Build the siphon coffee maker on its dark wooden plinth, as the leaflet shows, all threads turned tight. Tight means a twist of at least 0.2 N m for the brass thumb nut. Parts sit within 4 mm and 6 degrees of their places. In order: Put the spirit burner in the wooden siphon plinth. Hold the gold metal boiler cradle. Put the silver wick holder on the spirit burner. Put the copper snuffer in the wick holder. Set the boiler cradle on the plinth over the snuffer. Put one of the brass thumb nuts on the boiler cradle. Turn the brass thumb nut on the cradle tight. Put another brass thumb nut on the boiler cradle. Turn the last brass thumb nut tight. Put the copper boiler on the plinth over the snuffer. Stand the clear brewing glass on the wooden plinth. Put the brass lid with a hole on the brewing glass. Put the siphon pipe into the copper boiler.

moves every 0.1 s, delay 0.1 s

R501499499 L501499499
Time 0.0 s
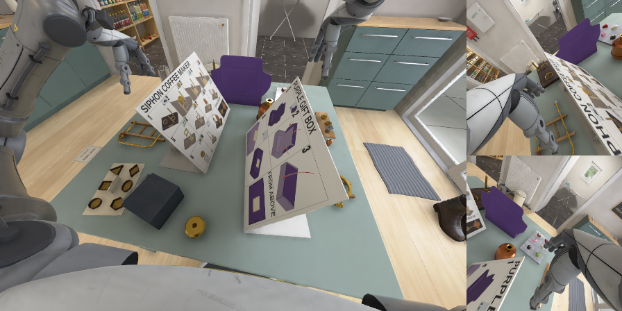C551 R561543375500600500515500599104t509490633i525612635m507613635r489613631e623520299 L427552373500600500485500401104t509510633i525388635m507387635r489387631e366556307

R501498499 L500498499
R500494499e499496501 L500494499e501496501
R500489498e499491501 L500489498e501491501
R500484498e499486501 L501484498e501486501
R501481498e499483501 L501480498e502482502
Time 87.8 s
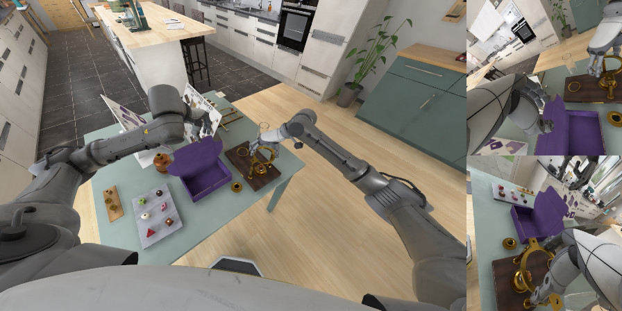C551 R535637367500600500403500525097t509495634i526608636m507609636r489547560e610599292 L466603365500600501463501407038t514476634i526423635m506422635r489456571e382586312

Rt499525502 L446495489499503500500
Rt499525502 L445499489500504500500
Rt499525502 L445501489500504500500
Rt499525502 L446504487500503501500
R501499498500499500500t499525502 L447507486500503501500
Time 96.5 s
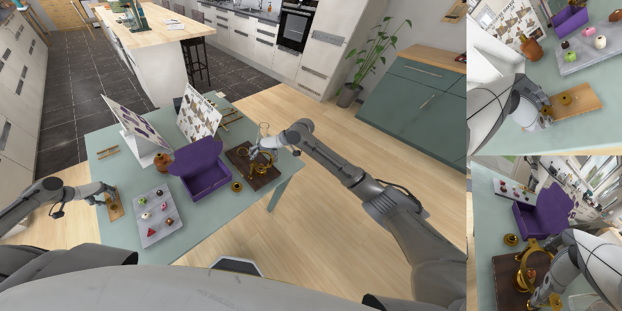C551 R536645367498600504403497524102t509491633i526609636m507611636r489547560e609603290 L349675329500600500436500423019t516468634i526434635m507433635r489454560e354587235

R501486499i500503499 L501485500t502481494
R505475503500502500500i500504499m499498499r500496511 L506473504t502481494
R513467509500505500500m499494499 L513462510t502481494e490476502
R521463518500508499500m500491499 L520457517t502481494
R527462525499510499500m500490500 L526456522t502481494
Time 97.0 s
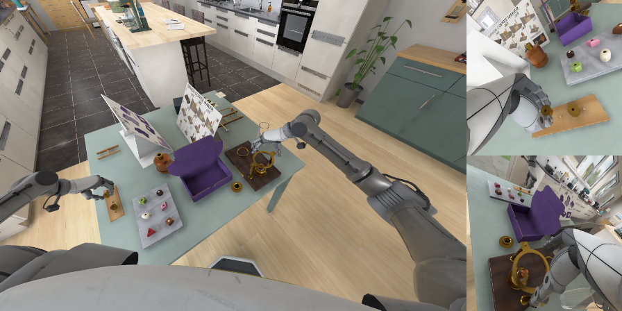C551 R539634370499600504404498528101t509492634i526612635m506607635r489543570e612599292 L352663332499600500436499423019t516468634i526434635m507433635r489454560e351581235

R530462528499511500500m500494500 L531458525t502481494
R531463529499511500500m500495500 L533461525t502481494
R532464529499511500500t500505501i500497501m500498500 L536463525t502481494
R532464529500511500500t500516502i499492502m500494500r500501498 L537465525t502481494
R533465530500511499500t500502500i500497501m500498501r500501500 L539467525t502481494
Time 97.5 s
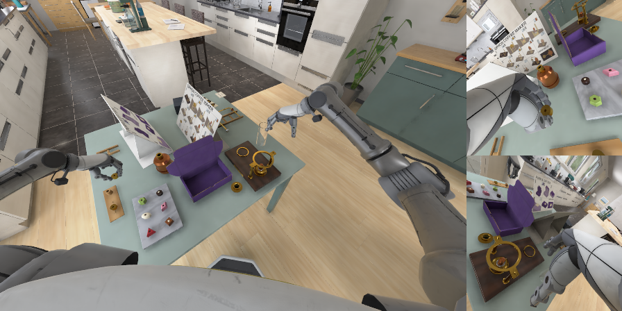C551 R555615386499600501412499547093t509495634i526611635m507598635r489543571e615587298 L369642345499600499436499423019t516468634i526434635m507433635r489454560e347570242

R533465530500511499500t500501499i500497499m500499500r500500501 L541468524t502481494
R532467530500511500500t500500499i500495499 L542469524t502481494
R531470528500511500500t501507499i500491499 L544471523t502481494
R526478523500509499500t500503500i500491500 L545473522t502481494
R519488516500506499500t500503500i500496500 L546474521t502481494
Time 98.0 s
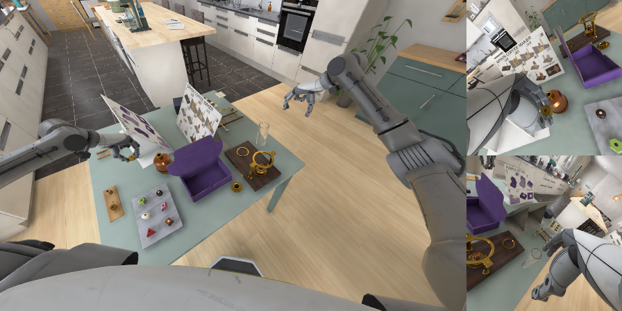C551 R571598401500600500422500563078t511504634i525600635m507596635r489543572e614573305 L391627358499600499436499423019t516468634i526434635m507433635r489454560e347566256

R511496509t500504500m500498500 L547475521t502481494
R505499503501502500500t501514500i500495501m500493500r500500497 L548477520t502481494
R502499500501501500500t500500499i500499500m500501500r500500499 L550479519t502481494
R501499498t500497499m500503500r500500501 L551481517t502481494
Rt499494500 L552482517t502481494
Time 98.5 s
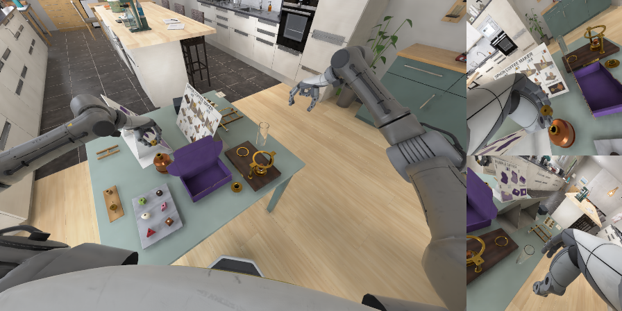C551 R575596405500600500425500567068t512510634i525595636m507593635r489543570e612569308 L416615370499600499436499423019t516468634i526434635m507433635r489454560e352570275

Rr500500501 L553484516t502481494
L554486514t502481494
L554488513t502481494
L555490511t502481494
L555493510
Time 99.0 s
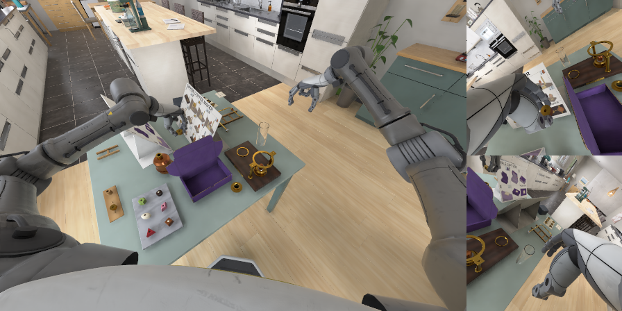C551 R575597405500600500425500567074t511506634i525596636m507596635r489543572e612569307 L444608378499600499436499423019t516468634i526434635m507433635r489454560e365579297

L556495509
L556496508
L556498506
L556500504
L556503503
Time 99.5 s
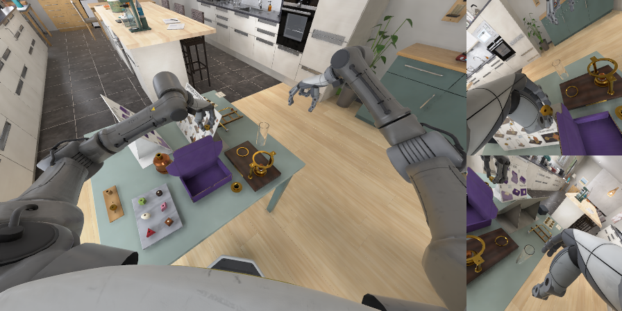C551 R575597405500600500425500567074t511506634i525596636m507596635r489543572e612569307 L474607383499600499436499423019t516468634i526434635m507433635r489454560e385585316

L556505501
L556507500
L555509499
L555511497
L554513495
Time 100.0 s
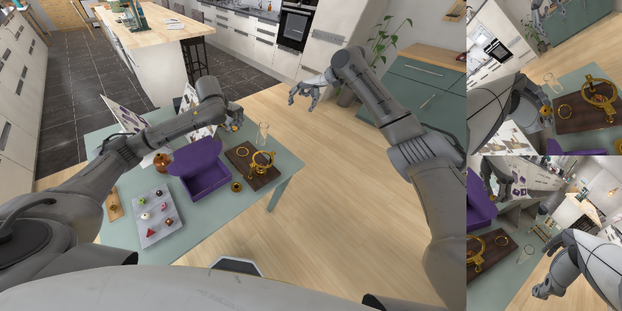C551 R575597405500600500425500567074t511506634i525596636m507596635r489543572e612569307 L503611383499600499436499423019t516468634i526434635m507433635r489454560e409590328

L553516494
L551518493
L550521492
L549524490
L546526489
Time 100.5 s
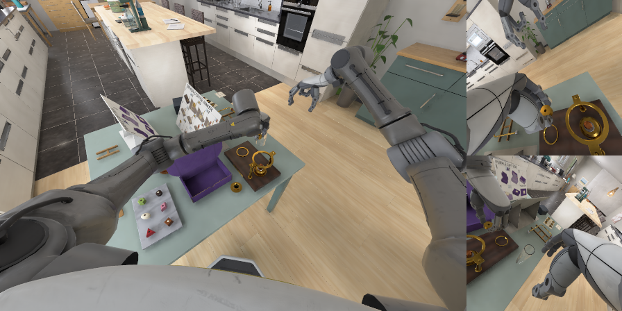C551 R575597405500600500425500567074t511506634i525596636m507596635r489543572e612569307 L531621380499600499436499423019t516468634i526434635m507433635r489454560e433595331

L541527489
L530525491
L518520493
L507513496
L501506498
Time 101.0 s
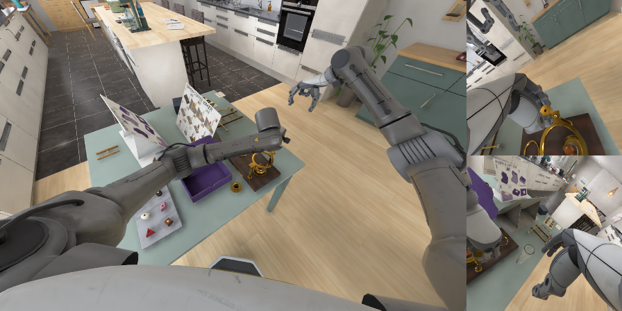C551 R574597405500600500425500567074t511506634i525596636m507596635r489543572e611569307 L548633376499600500436499423019t516468634i526434635m507433635r489454560e450600327

hold
hold
hold
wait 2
R497499498 L497499499
hold
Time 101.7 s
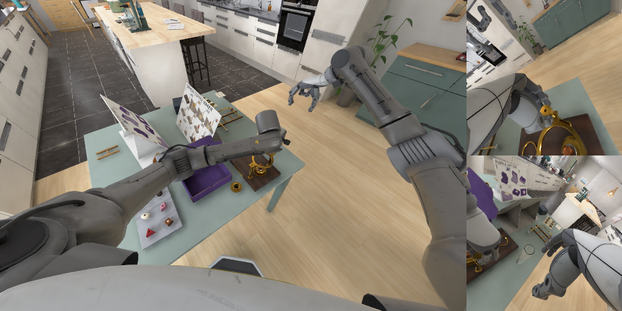C551 R575597405500600500425500567074t511506634i525596636m507596635r489543572e612569307 L548634376500600500436500423019t516468634i526434635m507433635r489454560e450601327

hold
hold
L499500499
L499502499
R498498499 L498503500
L498504500
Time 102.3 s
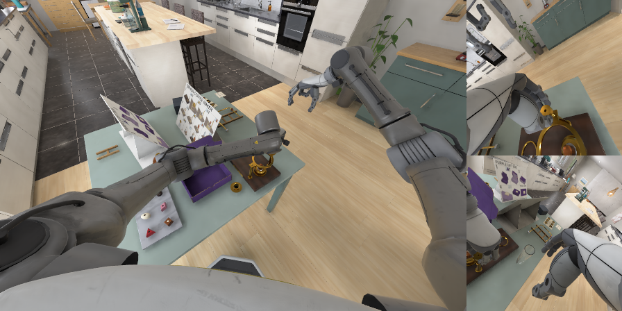C551 R574597405500600500425500567074t511506634i525596636m507596635r489543572e612569307 L548635376500600500436500423019t516468634i526434635m507433635r489454560e450601326

L498505500
L499505499
L499504499
L499504499
L498505500
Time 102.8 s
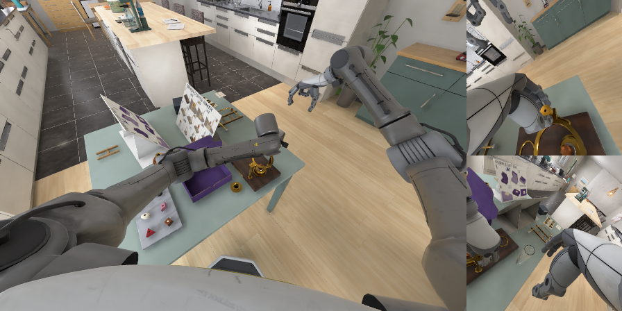C551 R574596405500600500425500567074t511506634i525596636m507596635r489543572e611569307 L548638376500600500436500423019t516468634i526434635m507433635r489454560e450602325

L499505500
L499504499
L498502499
L498500499
L498500499
hold
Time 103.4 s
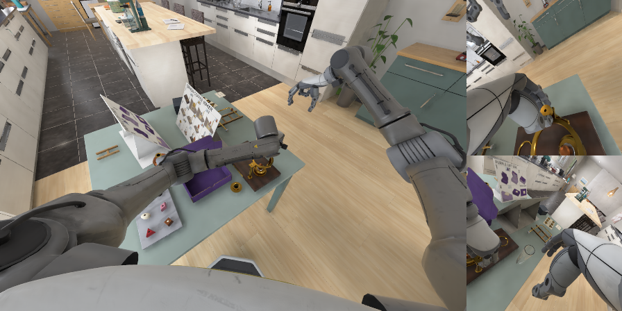C551 R574596405500600500425500567074t511506634i525596636m507596635r489543572e611569307 L548640377500600500436500423019t516467634i526433635m507433635r489454560e450603325

L498500499500503500500
L498500499500522500500
L498500499500543500500
L498500499499553500500
L498500500499555500500
